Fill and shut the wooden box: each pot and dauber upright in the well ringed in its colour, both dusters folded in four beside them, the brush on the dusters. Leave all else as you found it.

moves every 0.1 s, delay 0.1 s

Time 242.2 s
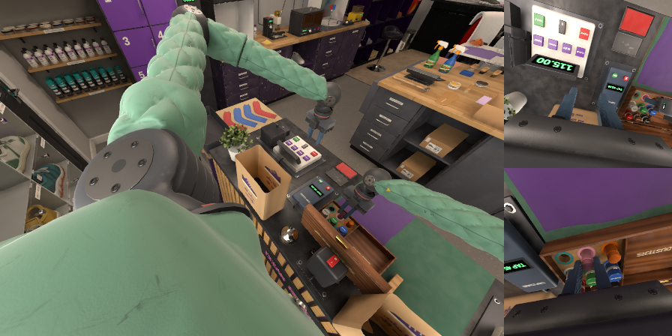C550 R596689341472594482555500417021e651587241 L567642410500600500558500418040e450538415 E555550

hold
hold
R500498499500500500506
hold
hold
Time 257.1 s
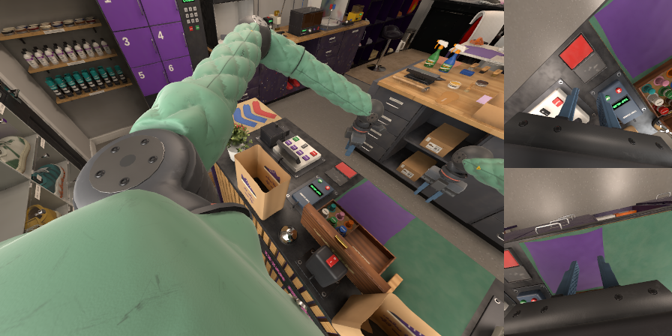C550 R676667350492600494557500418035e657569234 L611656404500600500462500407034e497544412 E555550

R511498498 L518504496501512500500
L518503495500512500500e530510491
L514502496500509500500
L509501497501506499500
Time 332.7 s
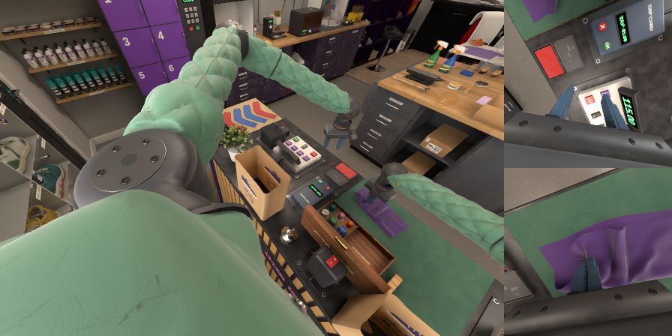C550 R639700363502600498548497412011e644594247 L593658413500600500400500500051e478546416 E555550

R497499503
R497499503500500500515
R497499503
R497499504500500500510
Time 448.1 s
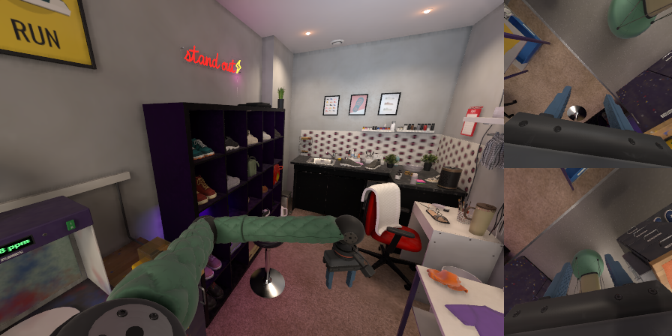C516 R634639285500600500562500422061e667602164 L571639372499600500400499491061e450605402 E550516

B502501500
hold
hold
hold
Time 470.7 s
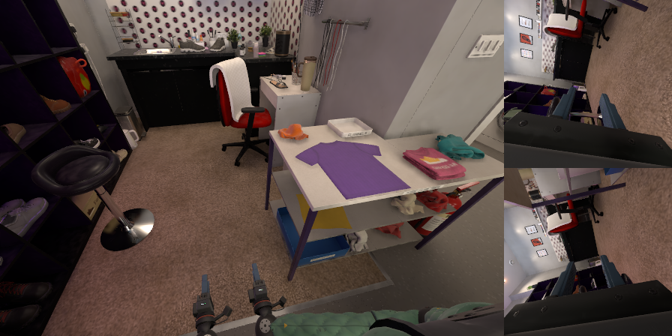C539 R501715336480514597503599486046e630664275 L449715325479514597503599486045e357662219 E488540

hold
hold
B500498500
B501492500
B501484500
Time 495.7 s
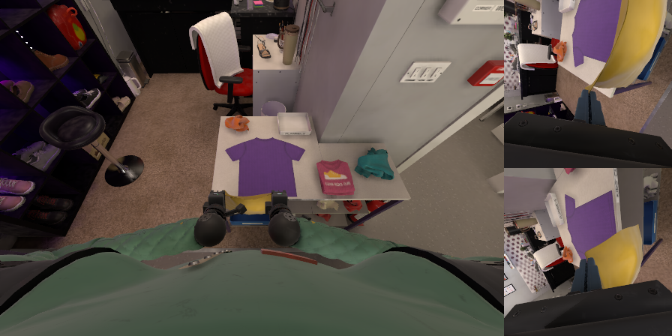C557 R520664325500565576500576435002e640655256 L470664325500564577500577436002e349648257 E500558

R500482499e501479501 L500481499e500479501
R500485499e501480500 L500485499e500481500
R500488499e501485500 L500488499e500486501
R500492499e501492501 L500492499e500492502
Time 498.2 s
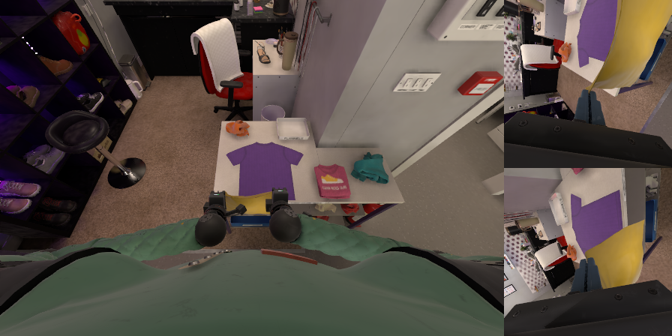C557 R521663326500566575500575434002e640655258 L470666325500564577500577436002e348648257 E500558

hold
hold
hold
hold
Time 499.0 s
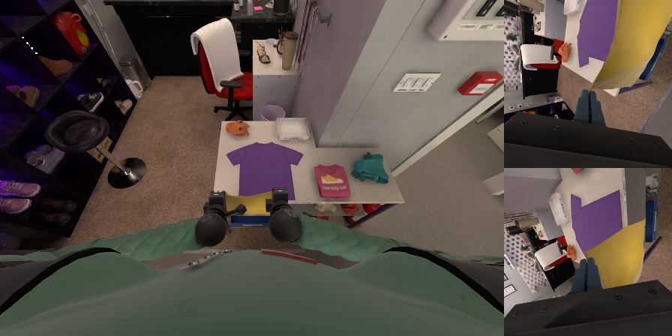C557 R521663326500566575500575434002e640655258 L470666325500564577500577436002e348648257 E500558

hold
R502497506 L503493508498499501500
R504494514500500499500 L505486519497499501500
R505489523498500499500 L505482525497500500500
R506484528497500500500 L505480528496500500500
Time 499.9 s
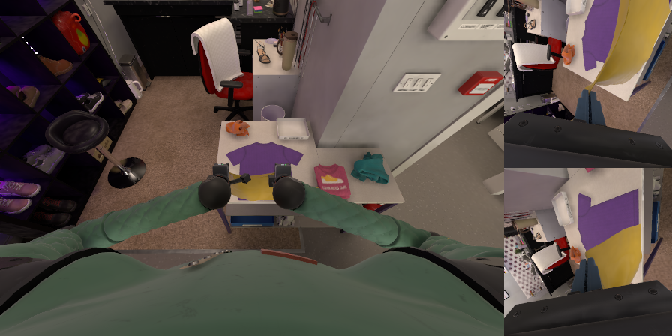C557 R523651346500572569500569428002e637652274 L473651346499572569500569428002e357649278 E500558

R500470526494500500500 L500469526494500500500
R500468526494500500500 L500468525494500500500
R500466524493500500500 L500466524493500500500
R500465522493500500500 L500465522493500500500
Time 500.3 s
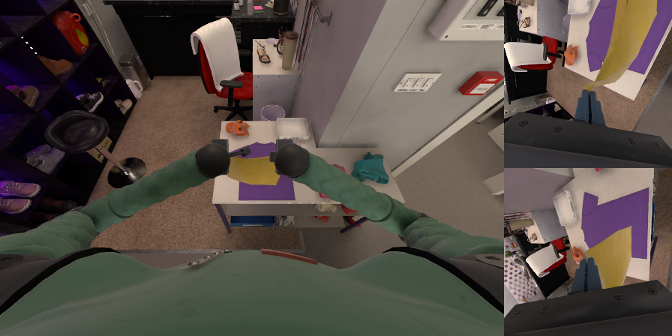C557 R524638357500579562501562421002e631650289 L473637357499579562500562421002e363647292 E500558

R499464520494500500500 L500465520493500500500
R499468516494500500500 L500469516494500500500
R500475511495500500500e488490528 L500474511496500500500
R500480507497500500500e497485525 L500480507497500500500e504487522
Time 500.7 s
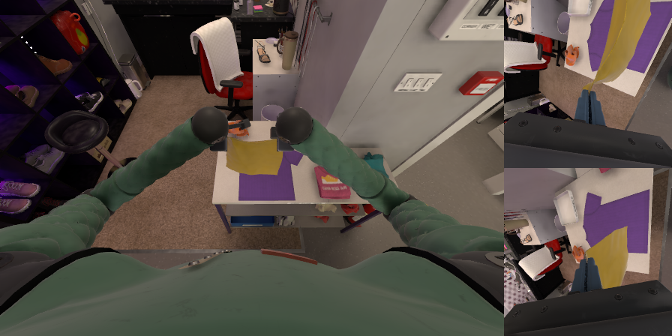C558 R523624364500584554501554416002e623647303 L473624364500584554500554416002e370643304 E500558

R500488503e501488516 L500489503e499488515
R500496500499500500500e501495506 Le499494506
L500499498
L500498498500500500500
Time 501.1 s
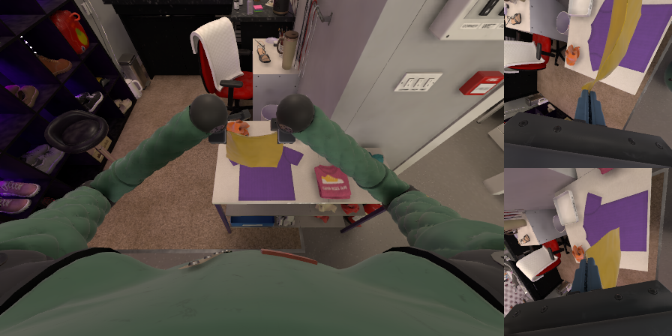C558 R523622365500585553501553415002e624643307 L472622365500585553500553415002e369640308 E500558

hold
hold
hold
hold
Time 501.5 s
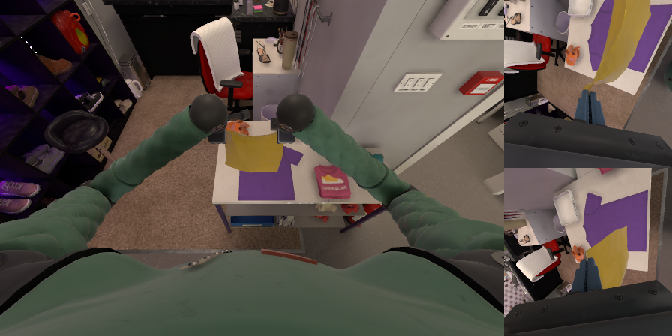C558 R523622366500585553501553415002e624643307 L472622365500585553500553415002e370640308 E500558

hold
hold
hold
hold
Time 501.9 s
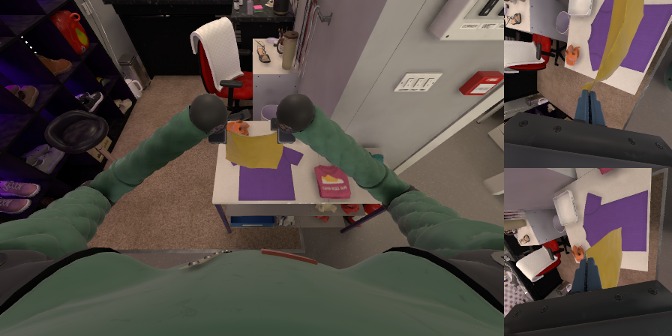C558 R523622366500585553501553415002e624643307 L472622365500585553500553415002e370640308 E500558

hold
hold
hold
hold
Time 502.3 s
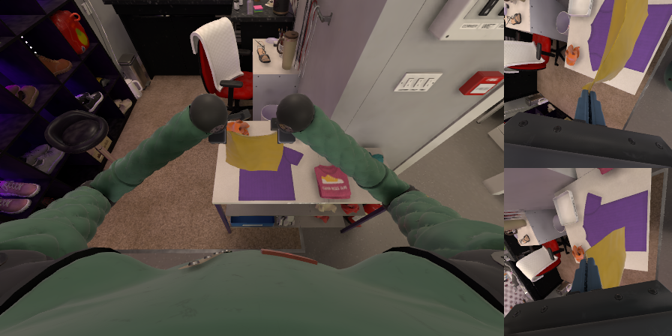C558 R523622366500585553501553415002e624643307 L472622365500585553500553415002e370640308 E500558

hold
hold
hold
hold
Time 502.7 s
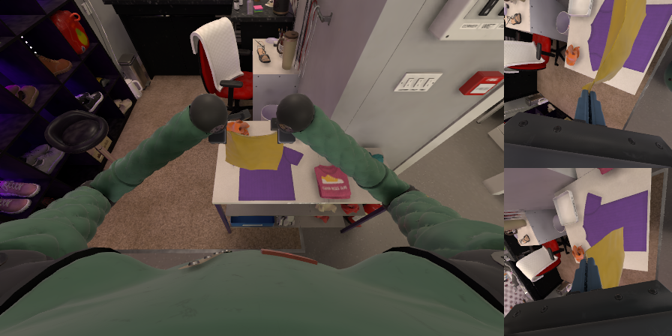C558 R523622366500585553501553415002e624643307 L472622365500585553500553415002e370640308 E500558

hold
hold
hold
hold
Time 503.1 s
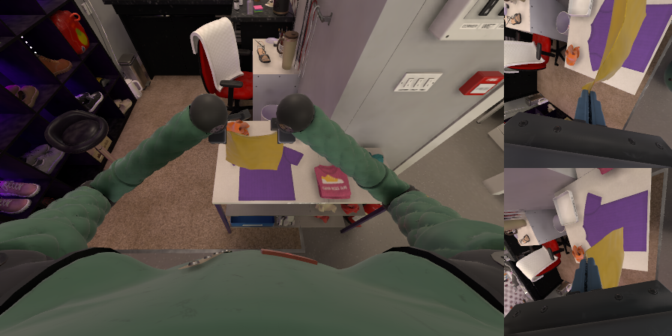C558 R523622366500585553501553415002e624643307 L472622365500585553500553415002e370640308 E500558

hold
hold
hold
hold
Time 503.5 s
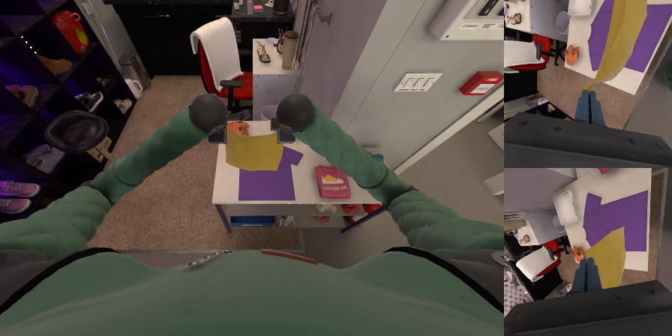C558 R523622366500585553501553415002e624643307 L472622365500585553500553415002e370640308 E500558

hold
hold
hold
hold
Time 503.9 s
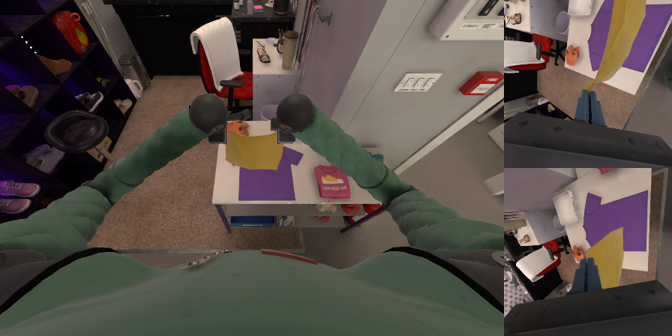C558 R523622366500585553501553415002e624643307 L472622365500585553500553415002e370640308 E500558

hold
hold
hold
hold
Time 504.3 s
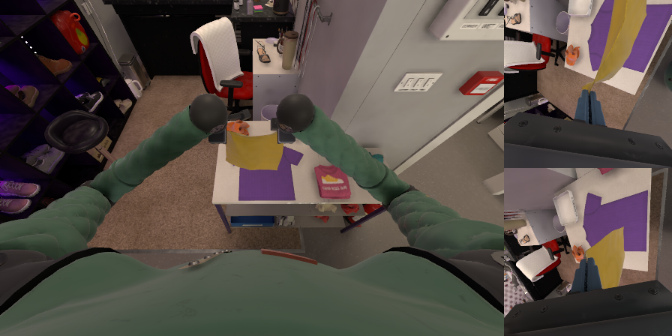C558 R523622366500585553501553415002e624643307 L472622365500585553500553415002e370640308 E500558

hold
hold
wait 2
B500502500
B500507500
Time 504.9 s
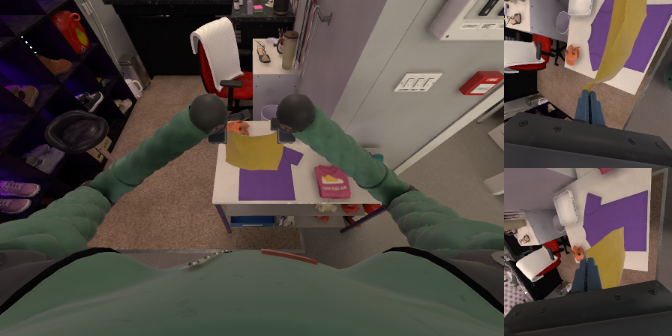C558 R523622366500585553501553415002e623643307 L472622365500585553500553415002e369640308 E500558

B500513499
B500518499
B501522499
B501527499
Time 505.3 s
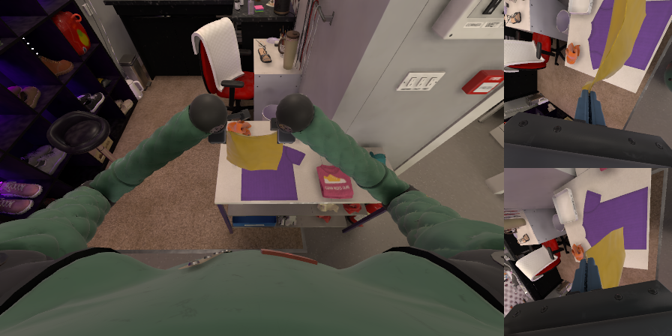C558 R522622366500585553501553415002e621644308 L472621365499585553500553415002e367640308 E500558

B500533499
B500538499
B501541499
B501545499
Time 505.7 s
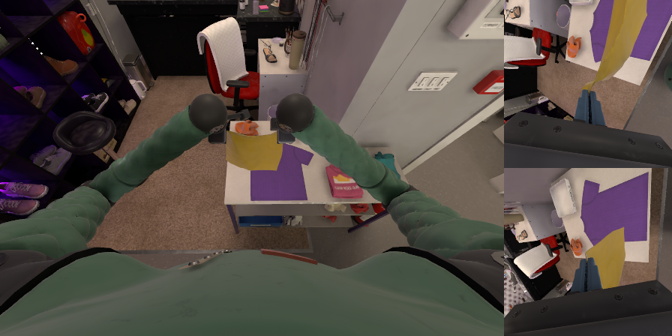C558 R523622366500585553501553415002e620644307 L472621365499585553500553415002e366640308 E500558

B500548499
B500551499
B501555498
B501557498
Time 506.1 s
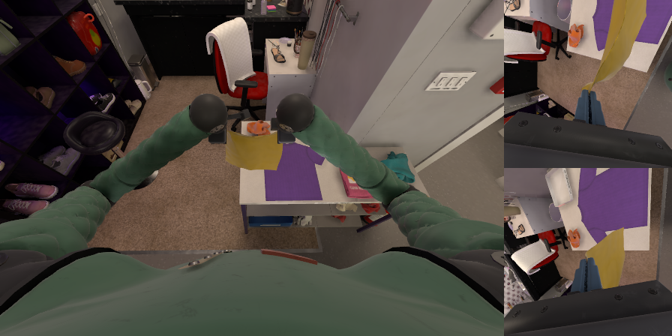C558 R523622366500585553501553415002e620643307 L472621365499585553500553415002e366640308 E500558

B501557498
B501560498
B501562498
B501562498
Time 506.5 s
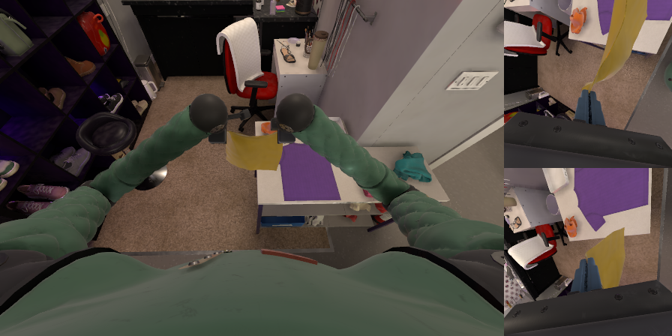C558 R523622366500585553501553415002e620643307 L472622365499585553500553415002e366640308 E500558

B501560499
B501561499
B501561498
B501557498
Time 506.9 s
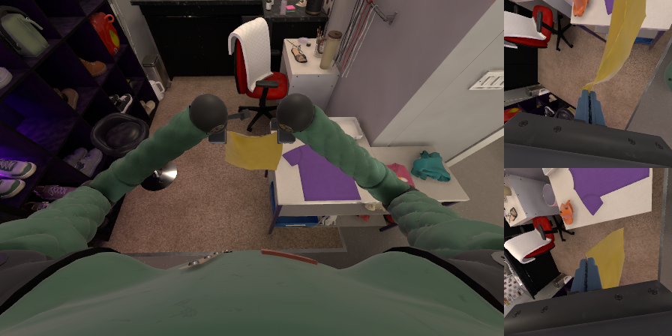C558 R523622366500585553501553415002e621643307 L473622365500585553500553415002e367640308 E500558

B501556499
B501555498
B500551498
B500549499
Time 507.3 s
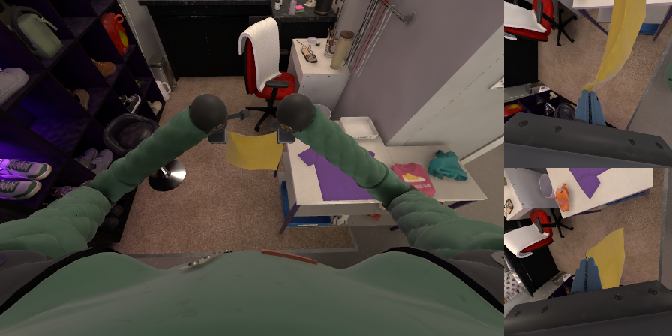C558 R523622366500585553501553415002e621643307 L473622365500585553500553415002e367640308 E500558

B501545499
B501542499
B500537499
B500533499
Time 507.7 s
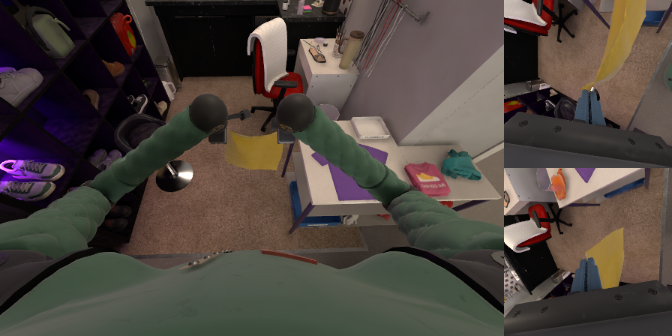C558 R524622366500585553501553415002e623643307 L473622365500585553500553415002e369640308 E500558

B501528499
B501522499
B500517499
B500513499
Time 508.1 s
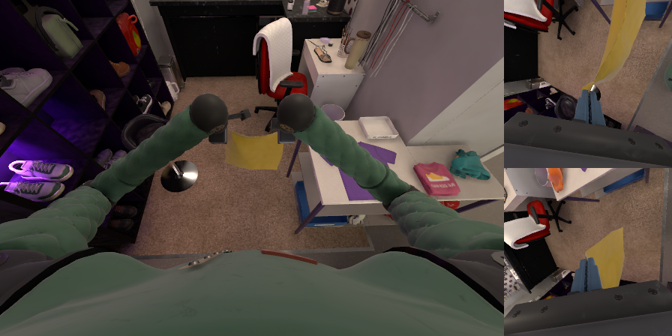C558 R524622366500585553501553415002e625643307 L473622365500585553500553415002e370640308 E500558

B500508500
B499503499
B494502493
B486503482
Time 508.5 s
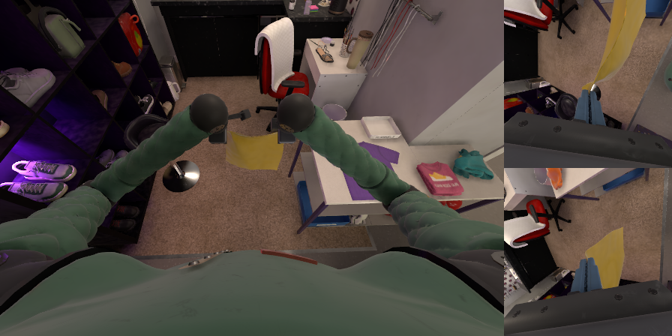C558 R524622365500585553501553415002e625643305 L473622365500585553500553415002e371640308 E500558

B477505471
B468507461
B461509452
B453512442
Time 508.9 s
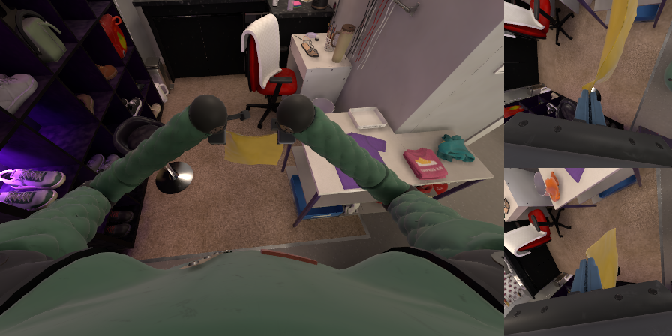C558 R523622364500585553501553415002e625643300 L472621364500585553500553415002e371640306 E500558

B447514435
B443516431
B440517426
B436518421
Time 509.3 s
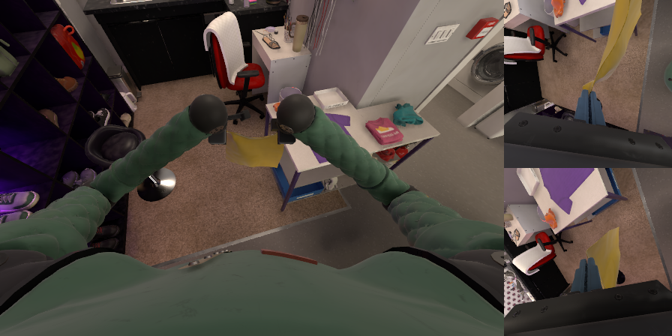C558 R523622365500585553501553415002e625644299 L472621365499585553500553415002e371640308 E500558

B437518422
B438517424
B439517425
B444516430
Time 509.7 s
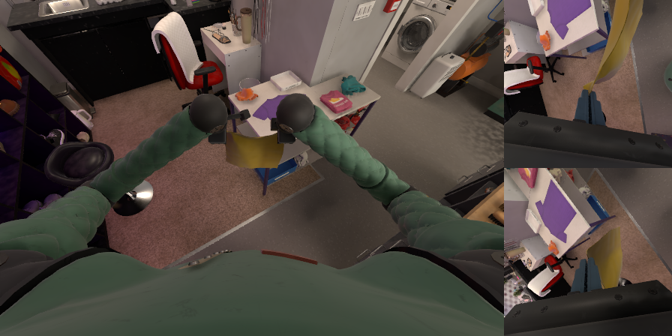C558 R523622366500585553501553415002e625644301 L472621365499585553500553415002e370640309 E500558

B448514435
B453512443
B459511450
B467508460
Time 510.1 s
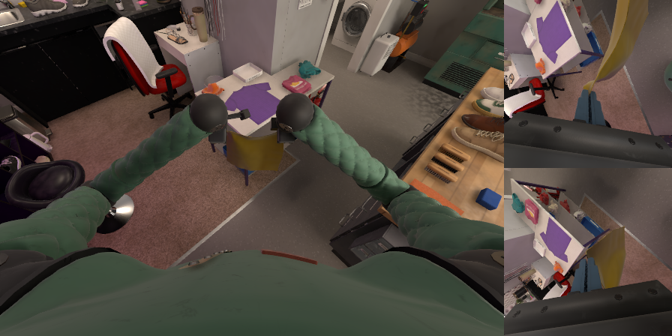C557 R523622367500585553501553415002e624644304 L472622366499585553500553415002e370640309 E500558

B476506471
B485504482
B494501492
hold
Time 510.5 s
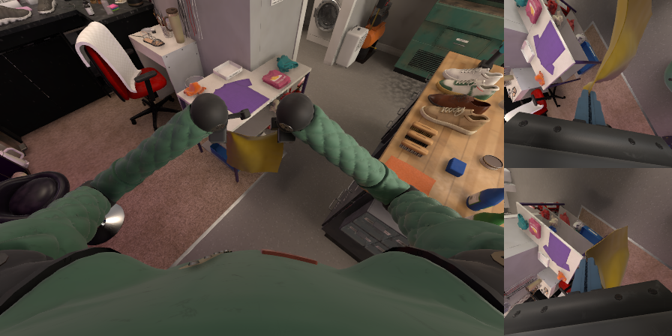C557 R523622367500585553501553415002e624644309 L472622367499585553500553415002e370640310 E500558

hold
hold
hold
hold
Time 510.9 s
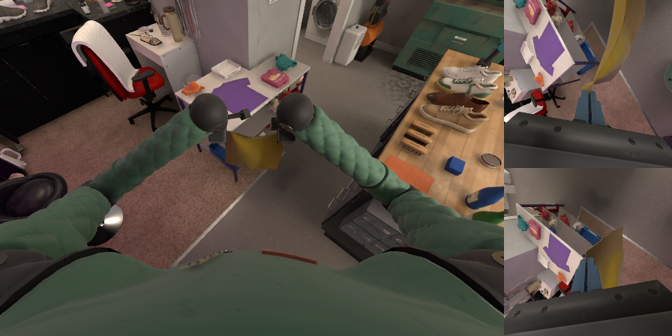C558 R523622366500585553501553415002e624643306 L472622365500585553500553415002e370640307 E500558

hold
hold
hold
R500499500 L500499500
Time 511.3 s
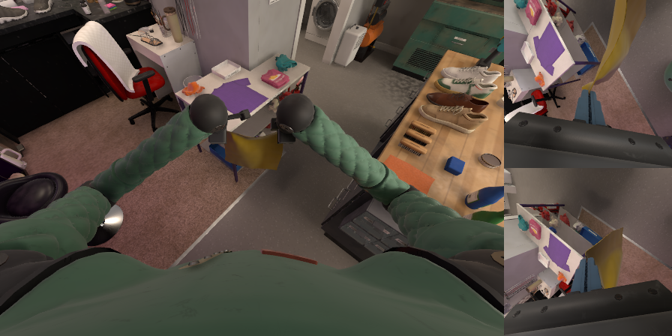C558 R523622366500585553501553415002e624644307 L472621365500585553500553415002e370640309 E500558

hold
hold
hold
hold
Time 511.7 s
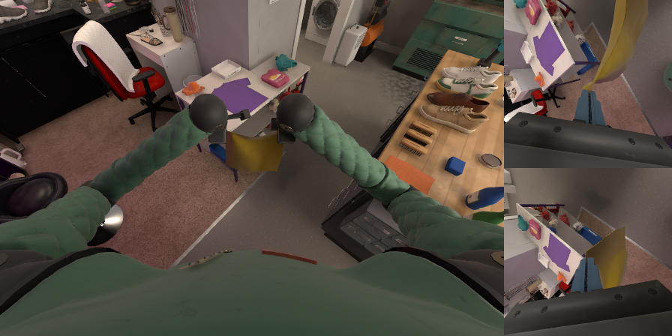C558 R523622366500585553501553415002e624643307 L472621365500585553500553415002e370640308 E500558

hold
hold
hold
hold
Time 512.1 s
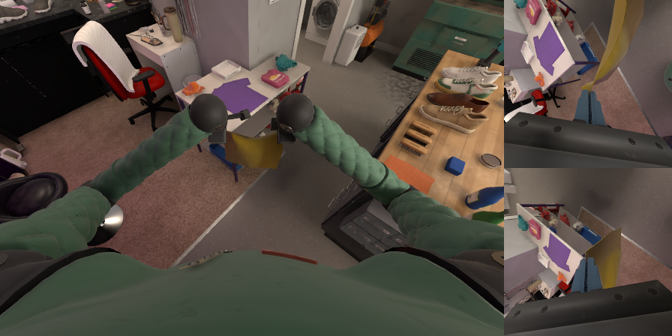C558 R523622366500585553501553415002e624643307 L472621365500585553500553415002e370640308 E500558

hold
hold
hold
hold
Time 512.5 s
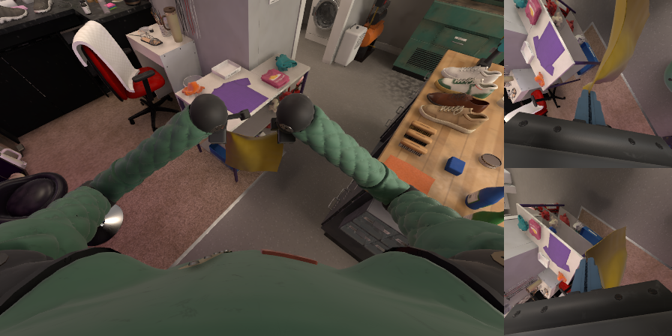C558 R523622366500585553501553415002e624643307 L472621365500585553500553415002e370640308 E500558

hold
hold
hold
hold
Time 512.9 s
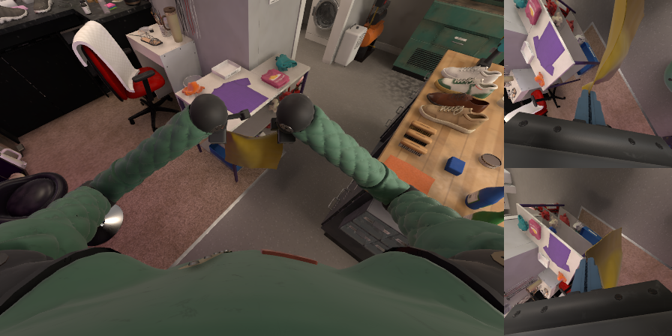C558 R523622366500585553501553415002e624643307 L472621365500585553500553415002e370640308 E500558

hold
hold
hold
hold
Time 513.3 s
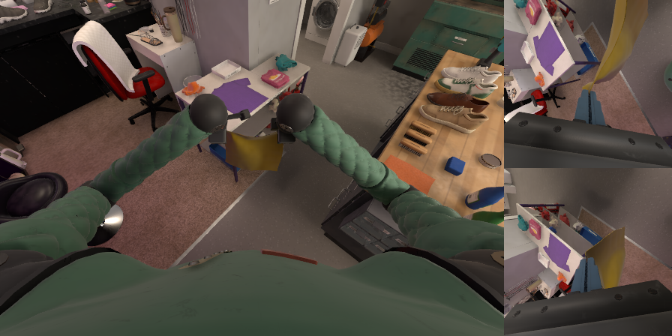C558 R523622366500585553501553415002e624643307 L472621365500585553500553415002e370640308 E500558

hold
hold
hold
hold
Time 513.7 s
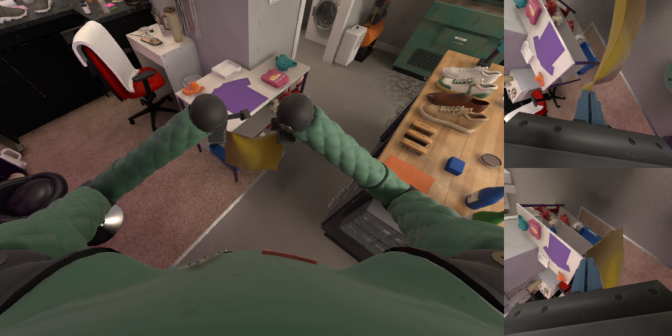C558 R523622366500585553501553415002e624643307 L472621365500585553500553415002e370640308 E500558

hold
hold
hold
hold
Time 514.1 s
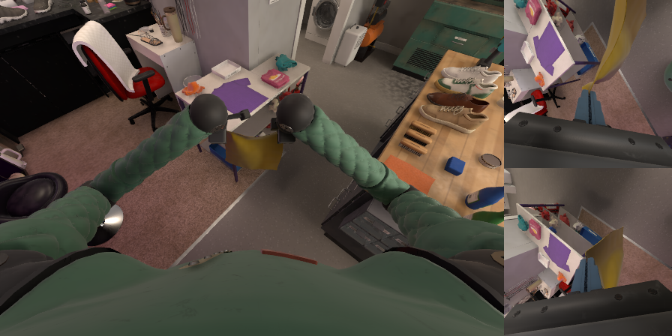C558 R523622366500585553501553415002e624643307 L472621365500585553500553415002e370640308 E500558

hold
hold
hold
hold
